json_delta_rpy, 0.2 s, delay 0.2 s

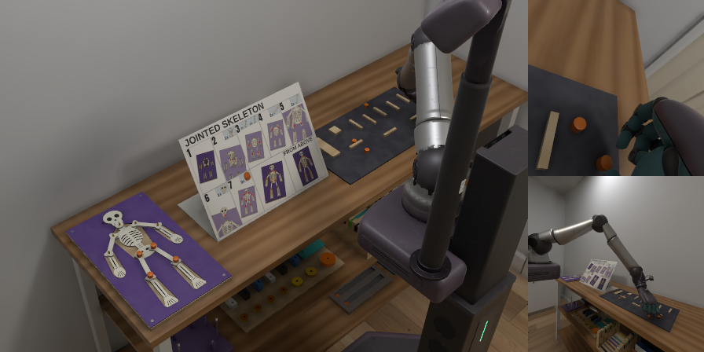R 427 -501 25, 0 0 -100, -37 -93 0, 13, tips 17 27 106, 18 66 108, 7 44 74, -10 40 66, -22 39 60. Base. Camera -560 1057 1364, 57 -49 -66, -65 -76 0

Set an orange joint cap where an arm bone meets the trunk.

{"arm": {"position": {"x": -0.3, "y": -0.2, "z": -2.4}}}
